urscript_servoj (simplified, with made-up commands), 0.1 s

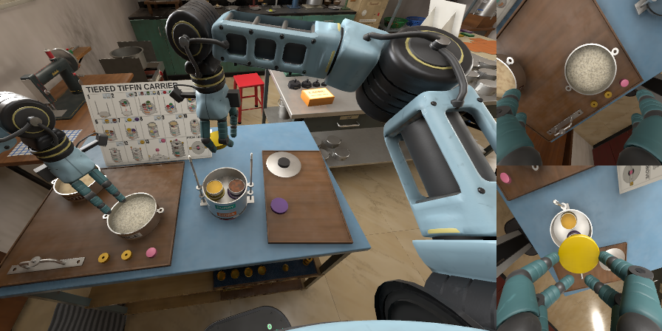R joints 111 17 -95 81 -74 99 -91, 491 -55 281, 3 -11 -99, 90 -44 7, 52, tips 18 -34 131, 19 34 131, -19 15 128, -19 -15 128. L joints 97 57 -95 97 -86 91 -99, 497 282 176, 0 0 -100, -74 -67 0, 112, tips 19 82 121, 19 -84 120, -19 -84 120, -19 84 120. Torso joints 663. Base. Head -15 48. Camera 130 -19 582, 64 -17 -75, -26 -97 0
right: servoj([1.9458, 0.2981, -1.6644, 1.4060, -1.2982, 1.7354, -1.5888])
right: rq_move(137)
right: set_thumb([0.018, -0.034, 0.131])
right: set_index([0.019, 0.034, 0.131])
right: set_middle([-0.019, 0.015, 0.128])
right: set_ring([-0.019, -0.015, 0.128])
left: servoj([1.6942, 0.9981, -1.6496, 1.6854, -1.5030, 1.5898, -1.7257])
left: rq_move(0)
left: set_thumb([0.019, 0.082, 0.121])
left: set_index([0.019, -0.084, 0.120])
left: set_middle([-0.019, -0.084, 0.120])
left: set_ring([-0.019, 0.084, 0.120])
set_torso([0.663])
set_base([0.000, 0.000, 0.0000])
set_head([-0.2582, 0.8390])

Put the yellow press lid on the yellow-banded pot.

right: servoj([1.9202, 0.2404, -1.6718, 1.4181, -1.3292, 1.6737, -1.7890])
right: rq_move(170)
right: set_thumb([0.018, -0.022, 0.129])
right: set_index([0.019, 0.015, 0.128])
right: set_middle([-0.019, 0.016, 0.127])
right: set_ring([-0.019, -0.016, 0.128])
left: servoj([1.6932, 0.9969, -1.6499, 1.6846, -1.5032, 1.5885, -1.7253])
left: set_thumb([0.019, 0.084, 0.119])
set_base([0.000, 0.000, 0.0001])
